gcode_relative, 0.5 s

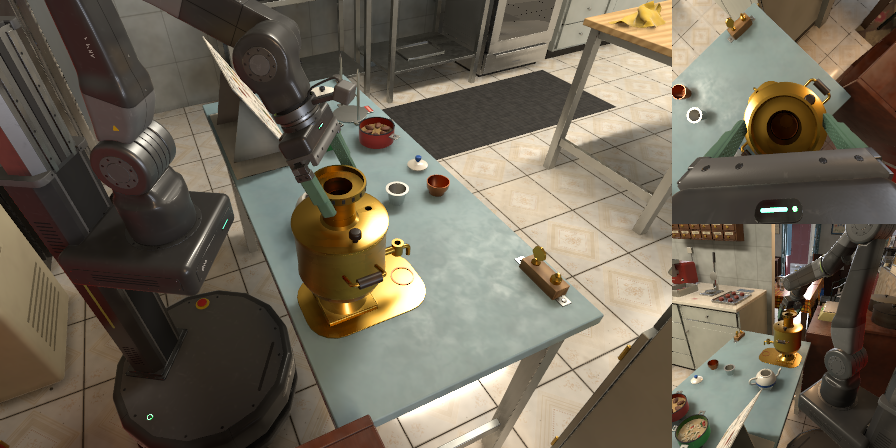R 473 -88 299, 42 -6 -91, -14 -99 0, 110. Camera 567 -629 722, -14 72 -68, 99 15 -4

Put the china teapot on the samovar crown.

G91 G1 X-7.5 Y1.7 Z15.7 A0.0 B0.1 C0.0 S109.8
